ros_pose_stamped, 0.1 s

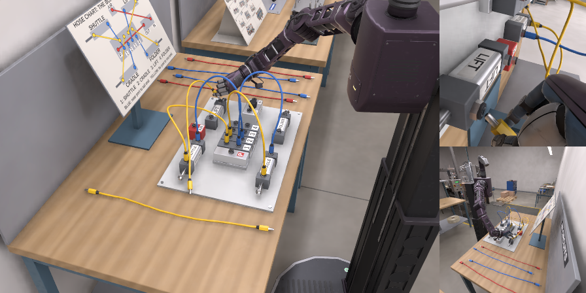R 490 -450 952, 85 -17 -50, 24 97 8, 4, tips 16 26 105, 15 47 106, 5 38 52, -8 37 47, -18 35 43. Base. Camera 392 937 1839, 5 -77 -64, -100 -6 -1
pose: {position: {x: 0.4903, y: -0.4502, z: 0.9518}, orientation: {x: 0.125, y: 0.856, z: -0.025, w: 0.501}}
gripper: {position: 0.0037}
thumb: {thumb_x: 0.0162, thumb_y: 0.0262, thumb_z: 0.1047}
index: {index_x: 0.0153, index_y: 0.0472, index_z: 0.1059}
middle: {middle_x: 0.0053, middle_y: 0.0377, middle_z: 0.0523}
ring: {ring_x: -0.0084, ring_y: 0.0367, ring_z: 0.0468}
little: {little_x: -0.0185, little_y: 0.0354, little_z: 0.0428}
base: {forward: 0.0000, left: 0.0000, turn_left: 0.000}

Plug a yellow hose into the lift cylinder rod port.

pose: {position: {x: 0.4926, y: -0.4484, z: 0.9520}, orientation: {x: 0.123, y: 0.856, z: -0.029, w: 0.502}}
gripper: {position: 0.0000}
thumb: {thumb_x: 0.0181, thumb_y: 0.0424, thumb_z: 0.0993}
index: {index_x: 0.0165, index_y: 0.0318, index_z: 0.0996}
middle: {middle_x: 0.0052, middle_y: 0.0377, middle_z: 0.0531}
ring: {ring_x: -0.0085, ring_y: 0.0363, ring_z: 0.0470}
little: {little_x: -0.0182, little_y: 0.0354, little_z: 0.0430}
base: {forward: 0.0002, left: 0.0001, turn_left: 0.000}
